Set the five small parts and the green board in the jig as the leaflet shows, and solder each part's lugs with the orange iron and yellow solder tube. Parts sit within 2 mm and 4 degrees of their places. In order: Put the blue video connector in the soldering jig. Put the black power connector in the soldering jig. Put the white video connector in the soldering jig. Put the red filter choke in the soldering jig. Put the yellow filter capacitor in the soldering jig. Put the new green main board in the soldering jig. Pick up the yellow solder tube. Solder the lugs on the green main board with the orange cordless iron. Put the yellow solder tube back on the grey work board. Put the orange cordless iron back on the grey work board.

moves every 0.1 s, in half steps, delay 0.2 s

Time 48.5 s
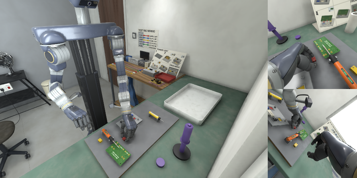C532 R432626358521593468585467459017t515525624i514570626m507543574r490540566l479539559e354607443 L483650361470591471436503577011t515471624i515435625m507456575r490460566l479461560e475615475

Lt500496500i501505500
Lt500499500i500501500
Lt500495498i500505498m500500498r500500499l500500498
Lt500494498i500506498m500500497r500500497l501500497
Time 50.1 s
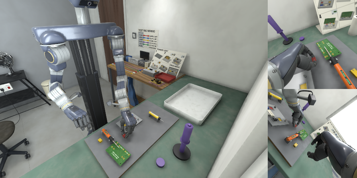C532 R432626358521593468585467459017t515525624i514570626m507543574r490540566l479539559e354607443 L483645363478592468430508571006t515469624i516439626m507456568r490459561l479460555e473616476

L512474545501452494500
L513480546502450499500
L513486546499450503500t500494498i500506498
L514490548500450504500t501493498r499499499l500500499
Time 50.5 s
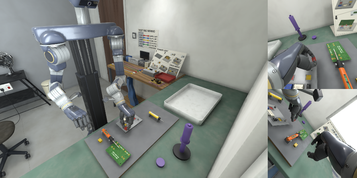C532 R432626359521593468585467459017t515525624i514570626m507543574r490540566l479539559e354607443 L486638372494593464412512545006t515469624i516439626m507456568r490459561l479460555e471617478

L514492548500448507500i501506498m500500499
L514494548498448508500
L514498548498450508500r500500499
L514500548498450508500
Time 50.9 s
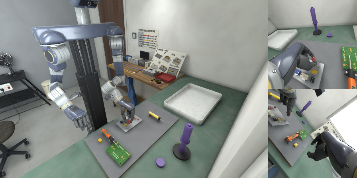C532 R432626358521593468585467459017t515525624i514570626m507543574r490540566l479539559e354607443 L489636382505592462401508508005t516468624i516440625m507456567r490458560l478460554e469617478

L514502548497450507500
L514504548497450507500
L515506547499450506500
L513510544498452504500
